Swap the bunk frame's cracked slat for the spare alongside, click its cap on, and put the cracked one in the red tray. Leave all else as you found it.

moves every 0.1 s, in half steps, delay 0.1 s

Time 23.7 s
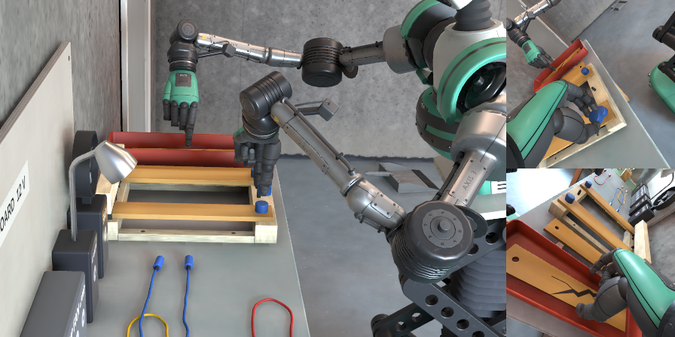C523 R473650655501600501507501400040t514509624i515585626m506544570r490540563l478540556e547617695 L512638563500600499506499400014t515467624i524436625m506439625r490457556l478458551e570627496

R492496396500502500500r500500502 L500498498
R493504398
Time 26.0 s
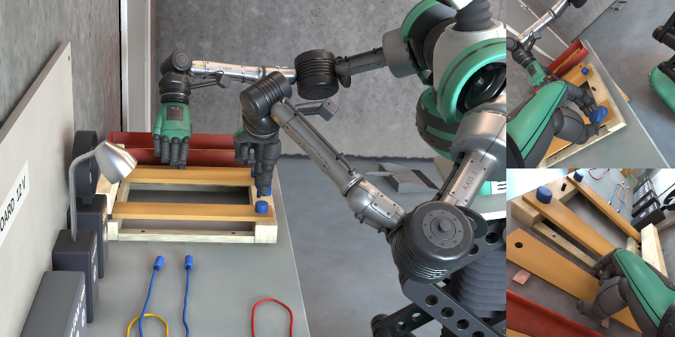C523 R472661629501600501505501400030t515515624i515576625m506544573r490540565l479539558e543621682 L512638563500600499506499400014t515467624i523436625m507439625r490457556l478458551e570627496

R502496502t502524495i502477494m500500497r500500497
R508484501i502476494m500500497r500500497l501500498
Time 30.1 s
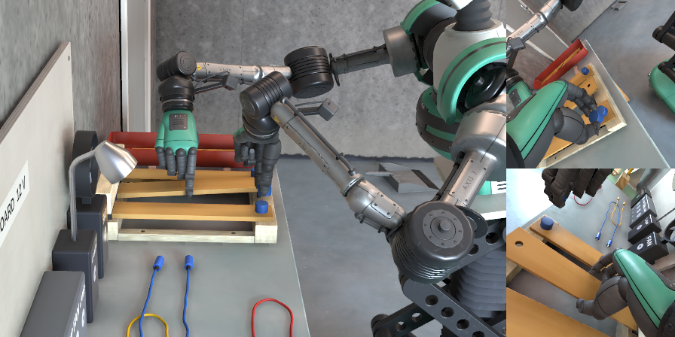C523 R479651589508600501505501400029t516516624i516575625m506545562r490543556l478542551e537614661 L512638563500600499506499400015t515467624i523437625m507439625r490457556l478458551e570627496

R502506500501500506500
R502508500501500508500
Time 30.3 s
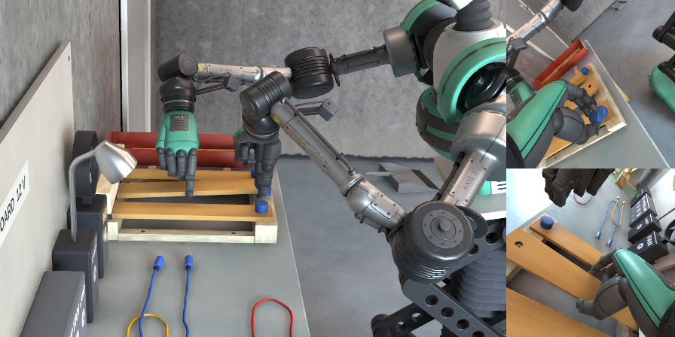C523 R479652589507600501505501400029t516516624i516575625m506545562r490543556l478542551e537615662 L512638563500600499506499400015t515467624i523437625m507439625r490457556l478458551e570627496

R504508501499500508500
R504508501499500508500
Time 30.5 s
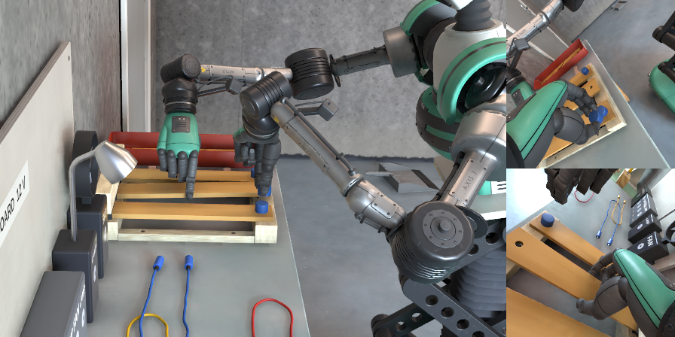C523 R479653589504600502505501400029t516516624i516575625m506545562r490543556l478542551e537616663 L512638563500600499506499400015t515467624i523437625m507439625r490457556l478458551e570627496

R502506500499500506500
hold
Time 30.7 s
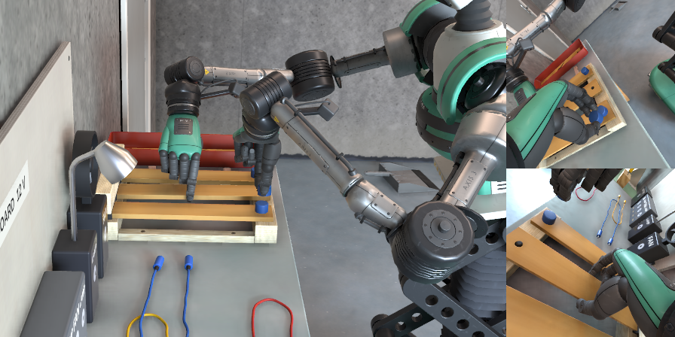C523 R479654589501600501505501400029t516516624i516575625m506545562r490543556l478542551e538617665 L512638563500600499506499400015t515467624i523437625m507439625r490457556l478458551e570627496

Rt501524495i502477495
hold
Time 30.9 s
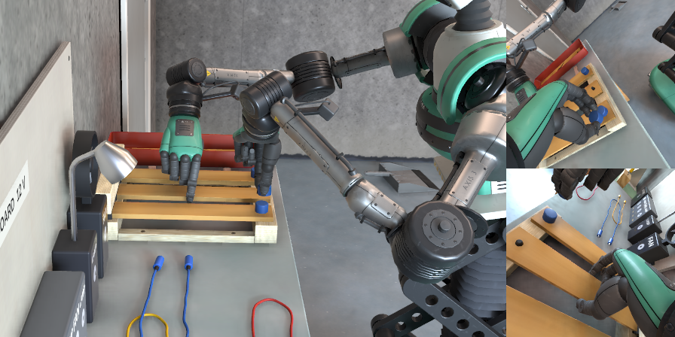C523 R479654589500600501505501400029t516516624i516575625m506545562r490543556l478542551e538618665 L512638563500600499506499400015t515467624i523437625m507439625r490457556l478458551e570627496

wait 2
R500500500t501515498i501486498 L501500508
R500502500t500502500i500498500 L501500518
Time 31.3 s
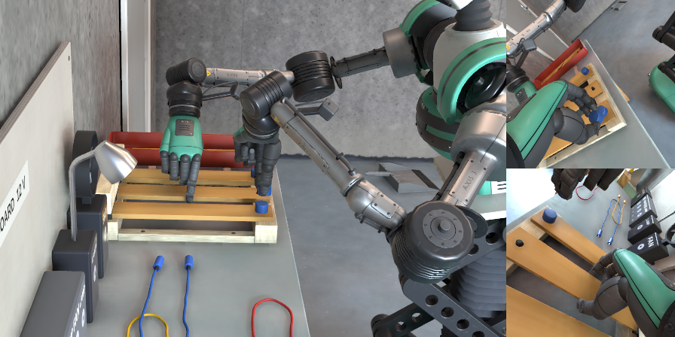C523 R479654589500600501505501400029t516516624i515575625m506545562r490543556l478542551e538618665 L512638563500600499506499400015t515467624i523437625m507439625r490457556l478458551e570627496

Rt500499500i500501500 L499502533
Rt500499500i500501500 L498502543
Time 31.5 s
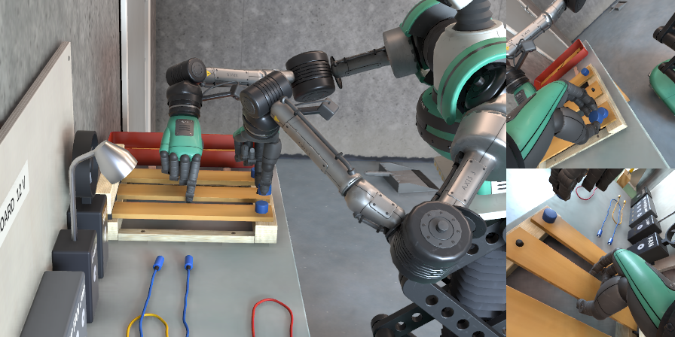C523 R479654589500600501505501400030t515516624i515576626m506545562r490543556l478542551e538618665 L512638565500600499506499400015t515467624i523437625m507439625r490457556l478458551e569627497

R500500502t500498500i500502500 L498502553
R500494502t500498500i500502500 L497502559
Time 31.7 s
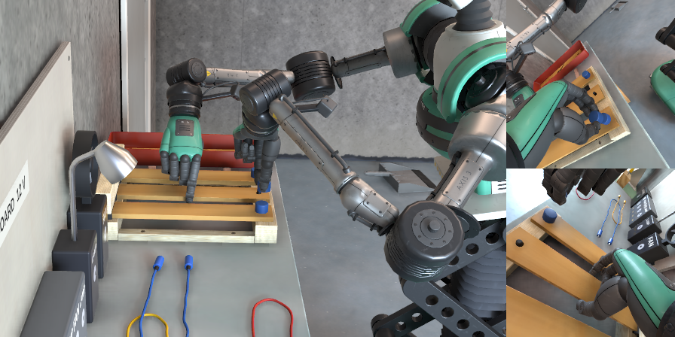C523 R479654589500600501505501400032t515514624i515577626m506545562r490543556l478542551e538618665 L512638569500600498506498400015t515467624i523437625m507439625r490457556l478458551e567628499

R500480500t500494500i500507500m500499503r500499502l500499502 L497504561
R500464500t500495500m500498507r500497504 L499504561
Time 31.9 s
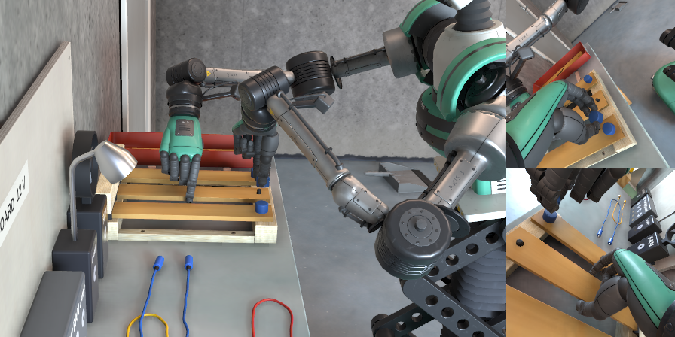C523 R479654589500600501505501400034t515513624i515579626m506545562r490543556l478542551e538618665 L511639576500600498506498400015t515467624i523437625m507439625r490457556l478458551e564629503

R501448506502500498500t500497500m500499508r500498506l501498505 L500510553502500500500
R501438520m500499507r500499504l501499503 L500520542
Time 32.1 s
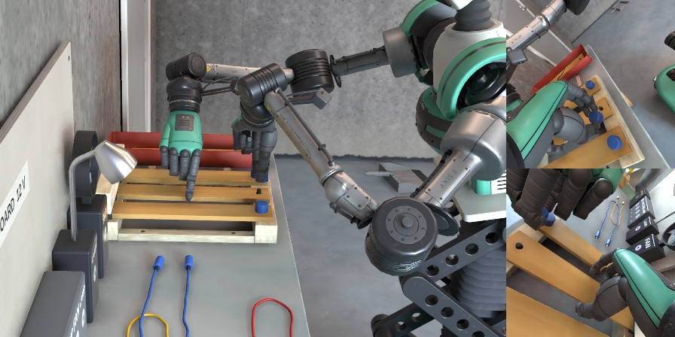C523 R479651589500600501505501400039t515510625i515583626m506544566r490541558l478541552e538616665 L511639582500600498506498400015t515467624i523437625m507439625r490457556l478458551e560630507

R498442543m500500505l501498505 L500526528
R498454565r500500502 L500528516
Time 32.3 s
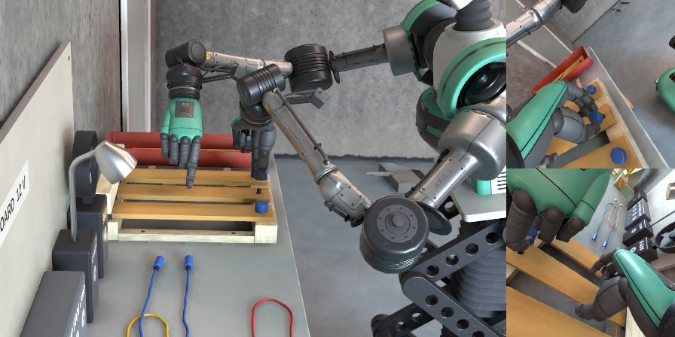C523 R479646590501600501505501400040t515509625i515585626m506543570r490540561l478540555e537613666 L510641586500600498506498400015t515467624i523437625m507439625r490457556l478458551e559632510

R498464579r500500502 L501524508
R497470577500498500500r500500502l500500502 L501518504
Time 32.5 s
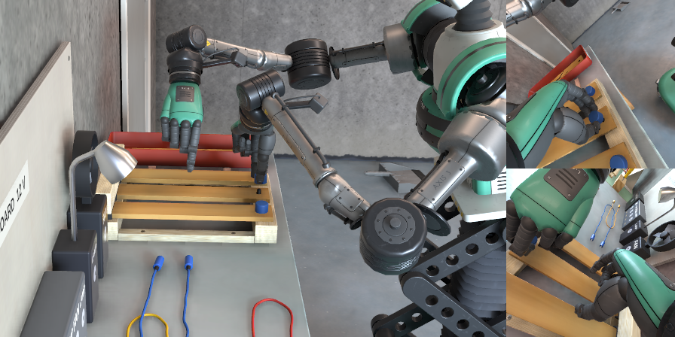C523 R479639598501600502505502400040t515509624i515585626m506543573r490540563l479539558e537612671 L510645589500600499506499400015t515467624i523437625m507439625r490457556l478458551e559633510

R497478559m500500501r500500502
R498486539r500500502
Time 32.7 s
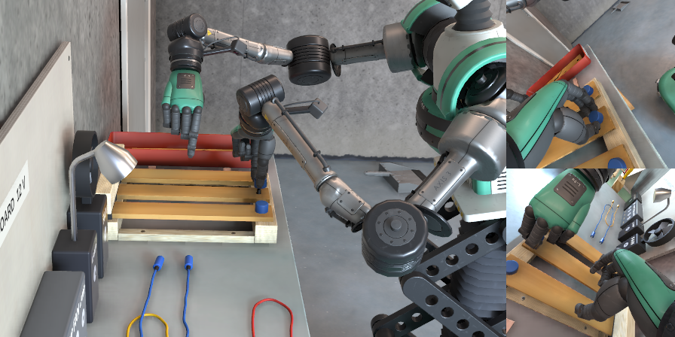C523 R478636607500600501505501400040t515509624i515585626m506543574r490540564l479539559e538611676 L510647589500600499506499400015t515467624i523437625m507439625r490457556l478458551e560634510

R499492518 L500500498
hold
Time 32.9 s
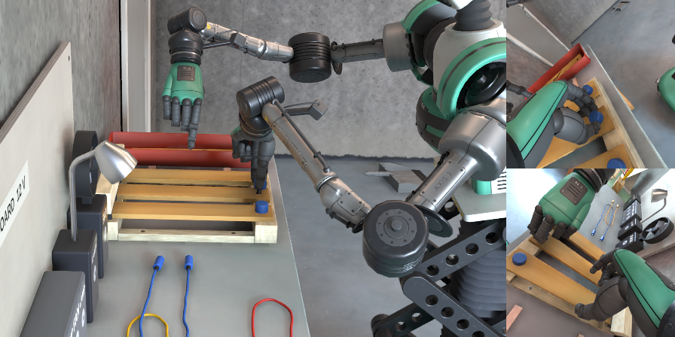C523 R478634611501600501505501400040t515509624i515585626m506543574r490540565l478539560e538611679 L510647589500600499506499400015t515467624i523437625m507439625r490457556l478458551e560634510

R500500500
hold
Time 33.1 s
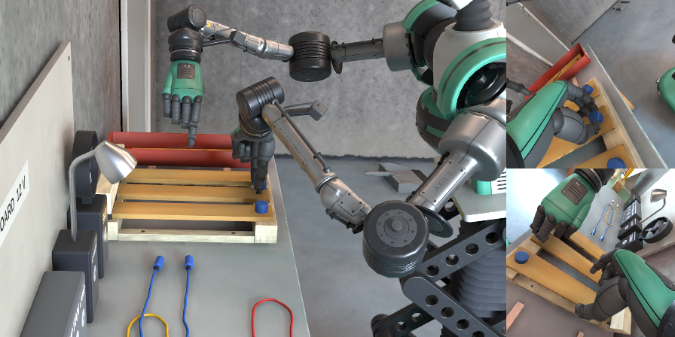C523 R478634612501600501505501400040t515509624i515585626m506543574r490540566l478539560e538610679 L510647589500600499506499400015t515467624i523437625m507439625r490457556l478458551e560634510

hold
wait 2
L500498500505502503500
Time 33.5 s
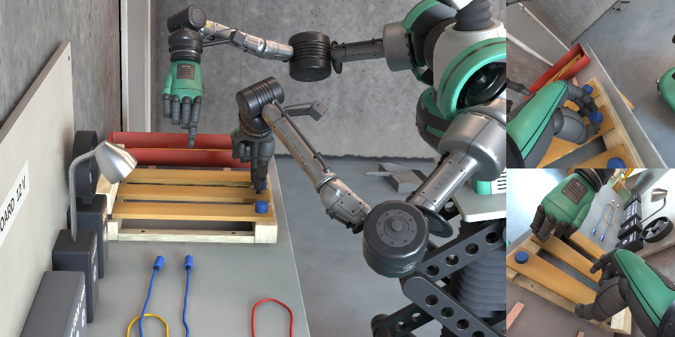C523 R478634612501600502505501400040t515509624i515585626m506543574r490540566l478539560e538610679 L510647589500600499506499400015t515467624i523437625m507439625r490457556l478458551e560634510

L500500500
L502504500
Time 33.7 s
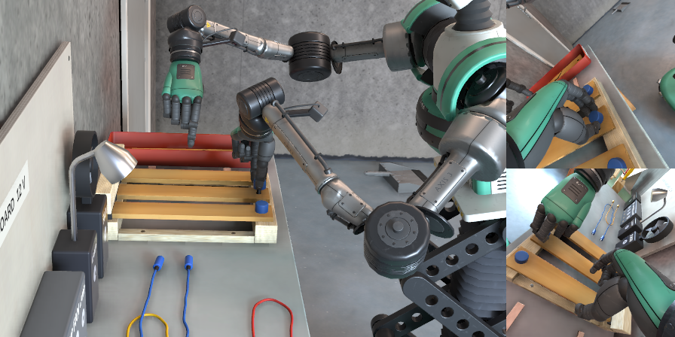C523 R478634612501600502505501400040t515509624i515585626m506543574r490540566l478539560e538610679 L510647589499600500505500400015t515467624i523437625m507439625r490457556l478458551e561634510

L502508500
L500510500
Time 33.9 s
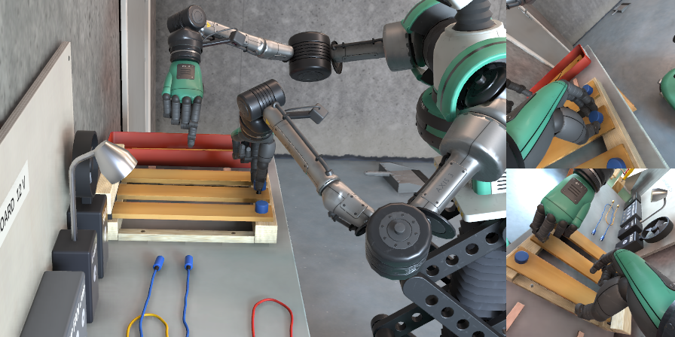C523 R478634612501600502505501400040t515509624i515585626m506543574r490540566l478539560e538610679 L510648589499600501505501400015t515467624i523437625m507439625r490457556l478458551e561634510

L500508500
hold
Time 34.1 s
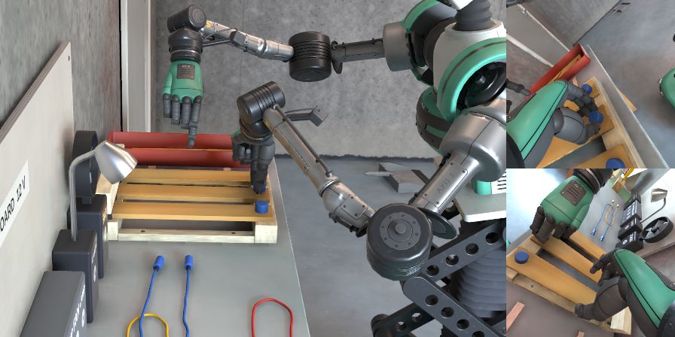C523 R478634612501600502505501400040t515509624i515585626m506543574r490540566l478539560e538610679 L510649589499600501505501400015t515467624i523437625m507439625r490457556l478458551e562635510

hold
L502500500
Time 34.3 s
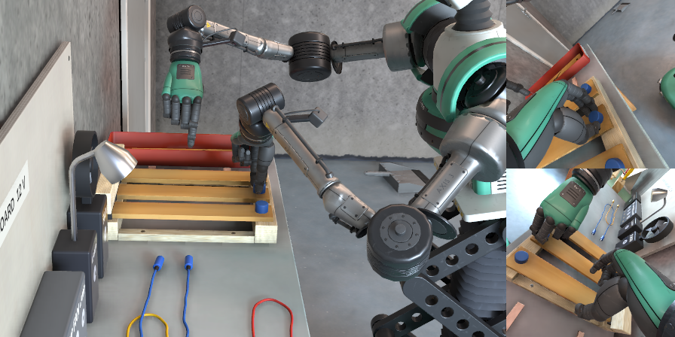C523 R478634612501600502505501400040t515509624i515585626m506543574r490540566l478539560e538610679 L510649589499600501505501400015t515467624i523437625m507439625r490457556l478458551e562635510

hold
Lt501490497i499507498m499504499
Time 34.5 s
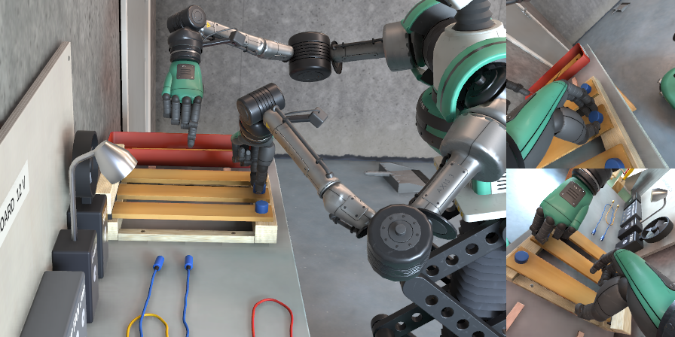C523 R478634612501600502505501400040t515509624i515585626m506543574r490540566l478539560e538610679 L510649589499600501505501400015t515467624i523437625m507439625r490457556l478458551e562635510

L500500500t501500500i500501500m500501500
Lt500501500i500499500m500499500
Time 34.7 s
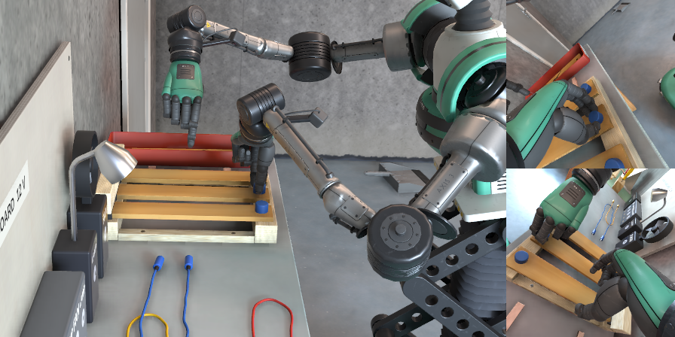C523 R478634612501600502505501400040t515509624i515585626m506543574r490540566l478539560e538610679 L510649589499600501505501400015t515468624i523437625m506439625r490457556l478458551e562635510

Lt500501500i500498500m501498500
Lt500501500i500498500m501497500
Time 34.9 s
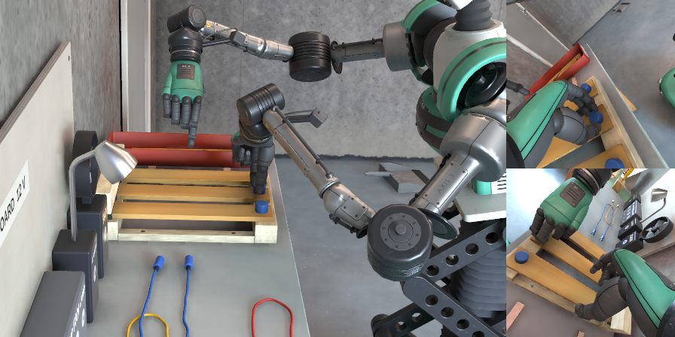C523 R478634612501600502505501400040t515509624i515585626m506543574r490540566l478539560e538610679 L510649589499600501505501400018t515469624i524435625m506438625r490457556l478458551e562635510

L502498500t500502500i500497500m500497500
L502488500t500507500i500493500m500492500r500501502l500501503
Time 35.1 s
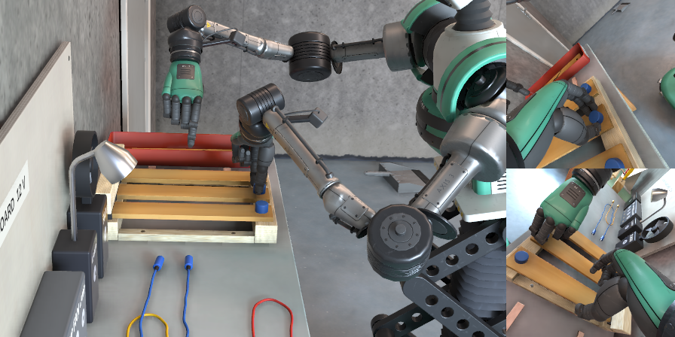C523 R478634612501600502505501400040t515509624i515585626m506543574r490540566l478539560e538610679 L510649589499600501505501400020t515470624i524434625m507436625r490457556l478458551e562635510

L500474500i500495500r500502506
L500470510i500498500m500496500r500501505l501502506
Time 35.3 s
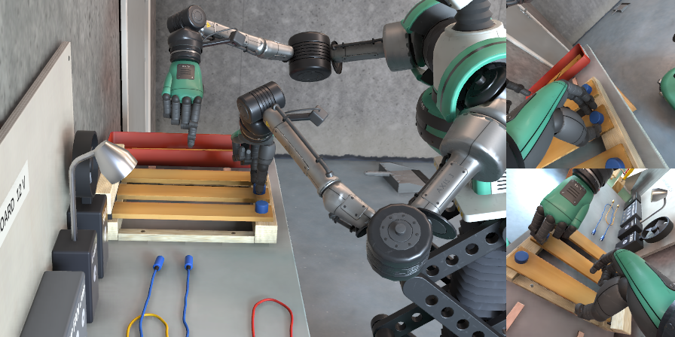C523 R478634612501600502505501400040t515509624i515585626m506543574r490540566l478539560e538610679 L510648589499600501505501400028t515474624i524430625m507432625r490458557l478459553e562635510

L498480529498500500500i500501500
L499496536496500499500r500500502l500500503
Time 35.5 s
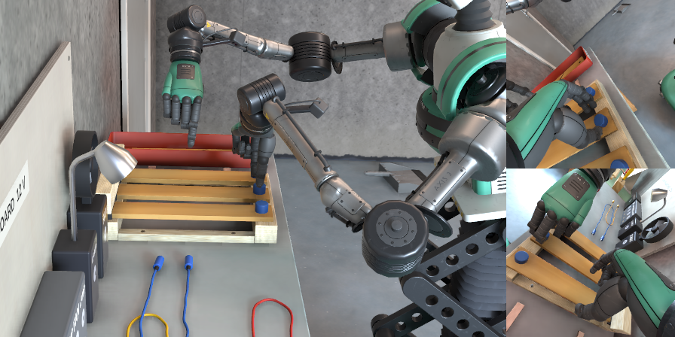C523 R478634612501600502505502400040t515509624i515585626m506543574r490540566l478539560e538610679 L510645591499600501505501400032t515476624i524429625m507429625r490459561l478460556e560634510

L499508533r500500502l500500502
L499518520498500498500r500500502
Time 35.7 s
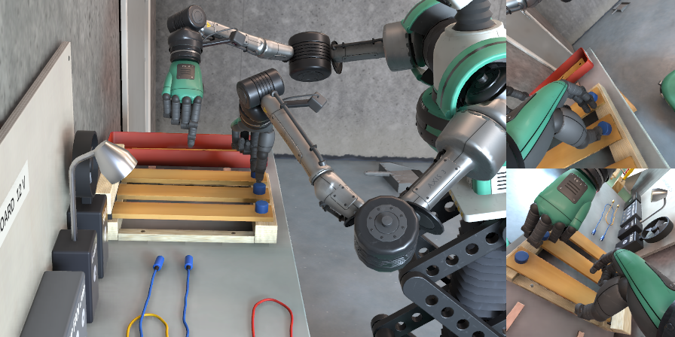C523 R478634612501600502505501400040t515509624i515585626m506543574r490540566l478539560e538610679 L510645595499600499505499400032t515477624i524430625m507430625r490459562l478460557e557634514

L499518508r500500502
L502518502r500500502l501500501
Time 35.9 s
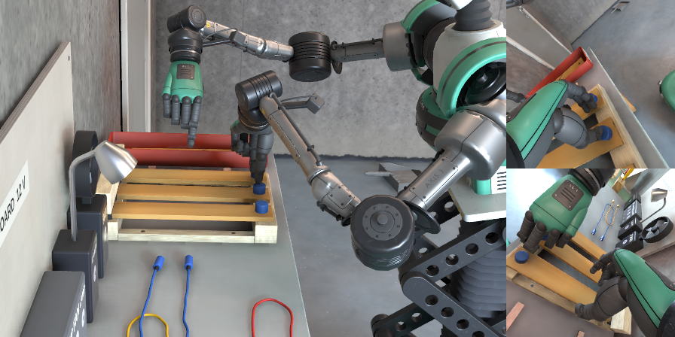C523 R478634612501600502505501400040t515509624i515585626m506543574r490540566l478539560e538610679 L510647596500600498505498400033t515477624i524430625m507430625r490459564l478461559e557634515

L502524500
L500530498r500501501
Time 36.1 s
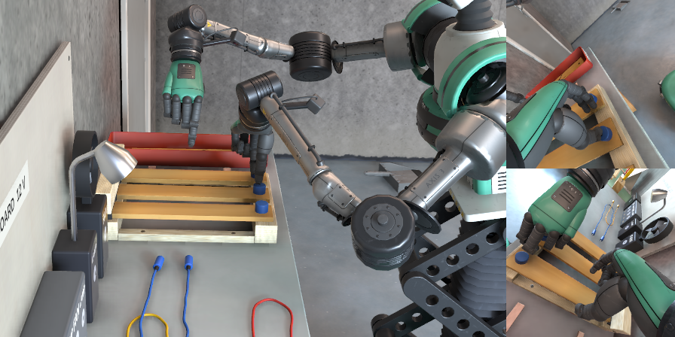C523 R478634612501600502505502400040t515509624i515585626m506543574r490540566l478539560e538610679 L510647597499600498505498400033t514477624i524430625m507430625r490459565l479461559e557634516

L498534498t501499501
L500534498t502499501
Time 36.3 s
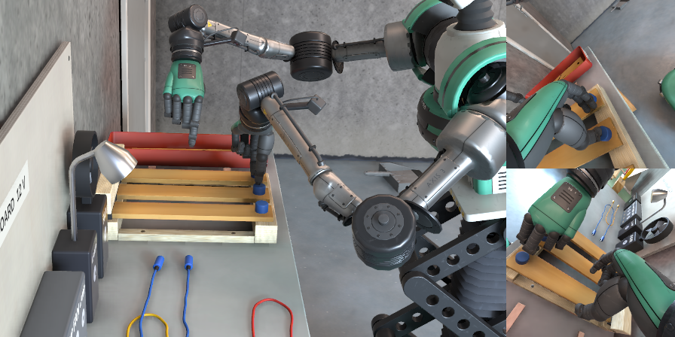C523 R478634612501600502505501400040t515509624i515585626m506543574r490540566l478539560e538610679 L510647596499600497505497400033t514477623i524430625m507430625r490459566l479461559e557634516

hold
Lt502499502
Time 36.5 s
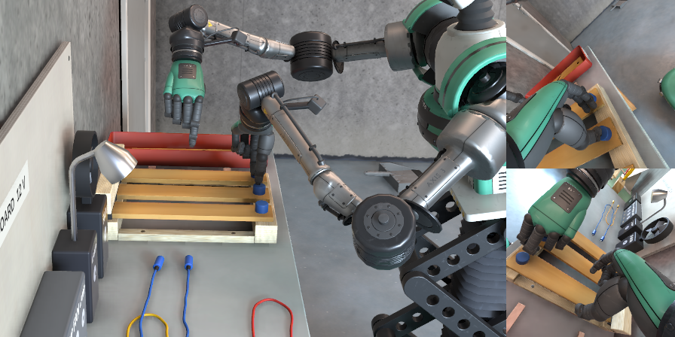C523 R479634612500600502505501400040t515509624i515585626m506543574r490540566l478539560e538610679 L510647596499600497505497400032t514477623i524430625m507430625r490460566l479461559e556634516

hold
Lt503500502
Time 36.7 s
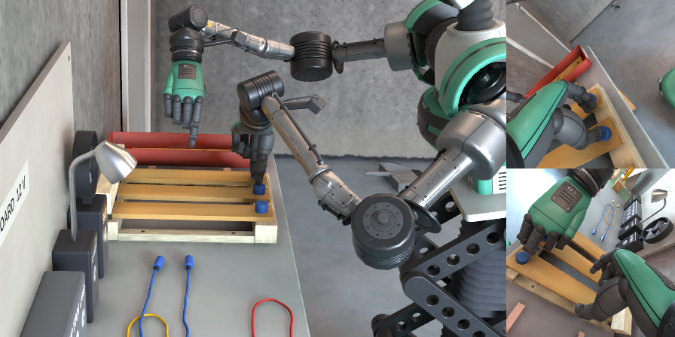C523 R478634612501600502505501400040t515509624i515585626m506543574r490540566l478539560e538610679 L510647596499600496505496400032t514477624i524430625m507430625r490460566l479461559e556634516

L500526498
L498510498
L500484498t503507501i500494500m500494500
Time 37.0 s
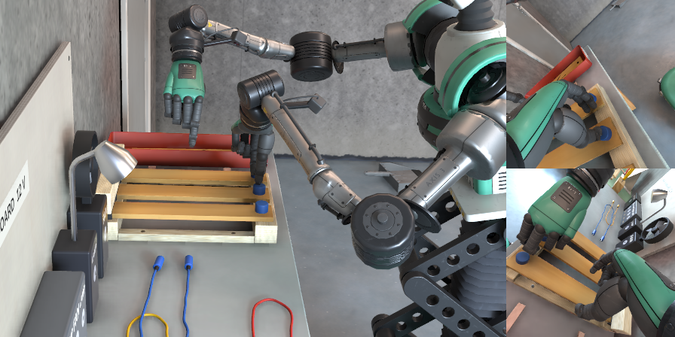C523 R478634612501600502505501400040t515509624i515585626m506543574r490540566l478539560e538610679 L510647596499600496505496400032t514476624i524430625m507430625r490460566l479461559e556634516

L501454494t503512500i500491500m500491500
L502432475t500509499
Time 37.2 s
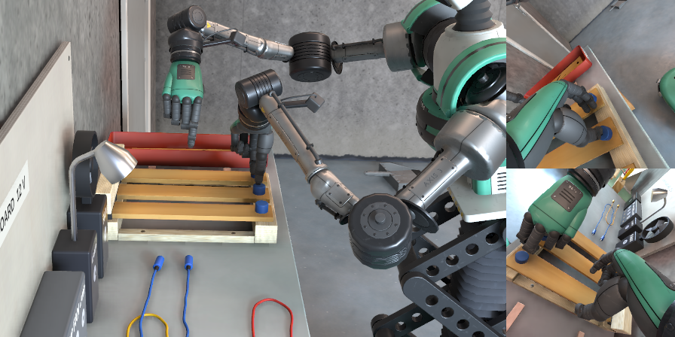C523 R478634612501600502505501400040t515509624i515585626m506543574r490540566l478539560e538611679 L510646596500600496505496400035t516478625i524429625m507428625r490460566l479461559e556634516

L506436448t499504499
R502500500 L505454439
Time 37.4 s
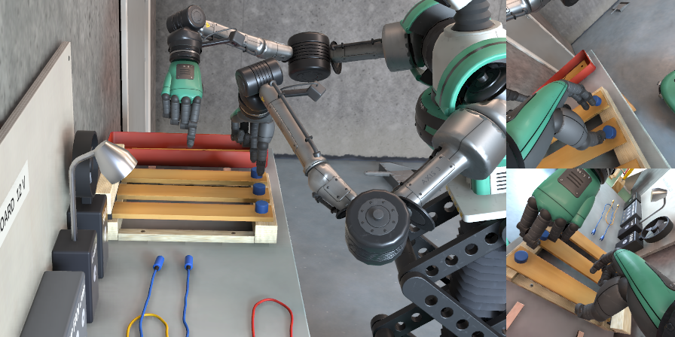C523 R478634612501600501505501400040t515509624i515585626m506543574r490540566l478539560e538610679 L510639594500600498505498400049t517486625i524422625m507422625r490460566l479461559e554631515

L502472447t499499500
L501486467
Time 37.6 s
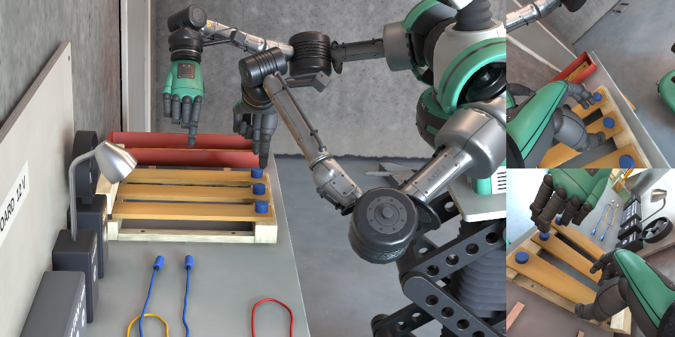C523 R478634612501600501505501400040t515509624i515585626m506543574r490540566l478539560e538610679 L511633588500600499505499400050t516486624i524421625m507421625r490460566l479461559e556629511

L500494488
hold
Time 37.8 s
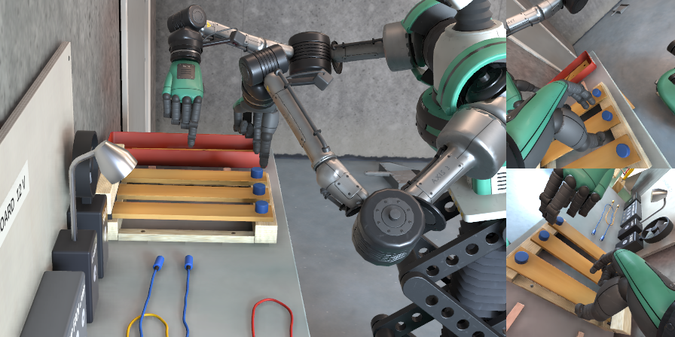C523 R478634612501600502505502400040t515509624i515585626m506543574r490540566l478539560e538610679 L511632584500600499505499400050t516486624i524421625m507421625r490460566l479461559e557628509

hold
hold
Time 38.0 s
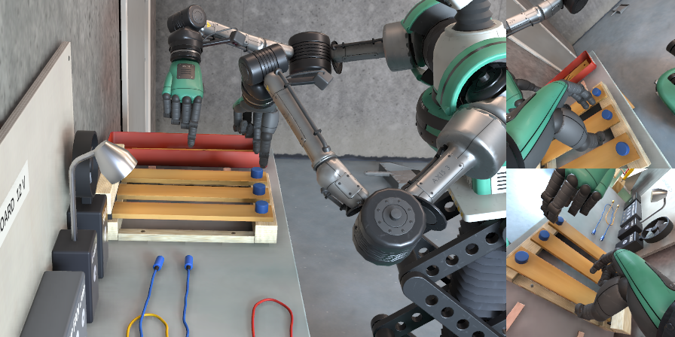C523 R478634612501600502505501400040t515509624i515585626m506543574r490540566l478539560e538610679 L511631583500600499505499400050t515485625i524421625m507421625r490460566l479461559e557628509

hold
hold
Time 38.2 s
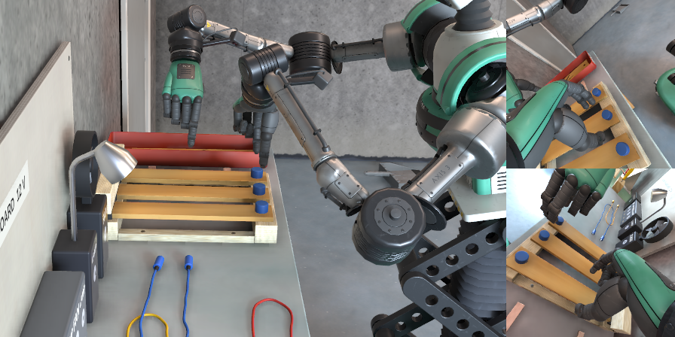C523 R478634612501600502505501400040t515509624i515585626m506543574r490540566l478539560e538610679 L511631583500600499505499400050t515485625i524421625m507421625r490460566l479461559e557628509

hold
hold
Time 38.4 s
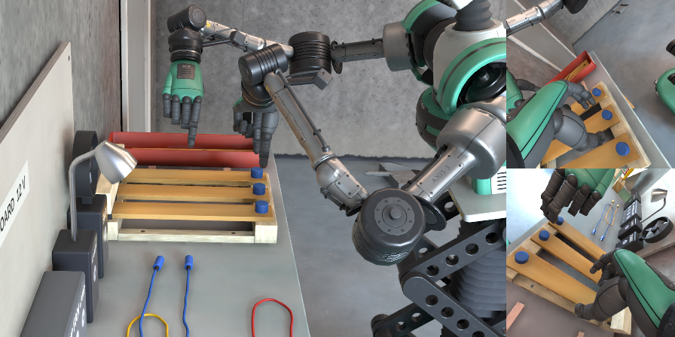C523 R478634612501600502505501400040t515509624i515585626m506543574r490540566l478539560e538610679 L511631583500600499505499400050t515485625i524421625m507421625r490460566l479461559e557628509

hold
hold
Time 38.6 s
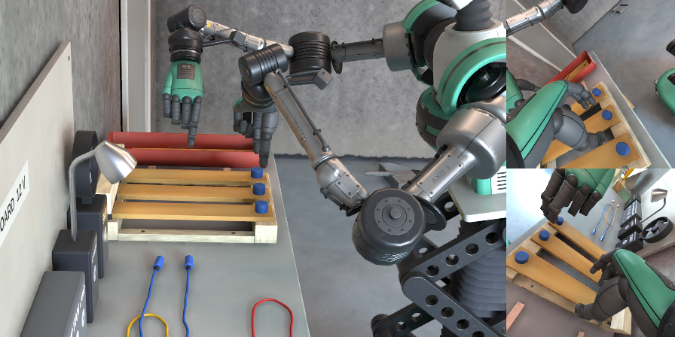C523 R478634612501600502505501400040t515509624i515585626m506543574r490540566l478539560e538610679 L511631583500600498505498400050t515485625i524421625m507421625r490460566l479461559e557628509

hold
